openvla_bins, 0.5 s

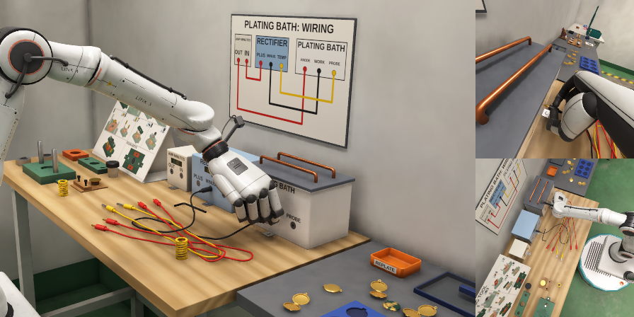R 63 152 1306, 25 85 46, 63 22 -74, 0, tips 25 52 154, 26 78 156, 9 64 89, -14 62 79, -31 60 72. Base. Camera 1323, 2 -96 -26

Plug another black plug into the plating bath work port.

130 128 129 128 128 128 0 129 135 124 129 121 123 128 128 128 128 128 128 128 128 128 128 128 128
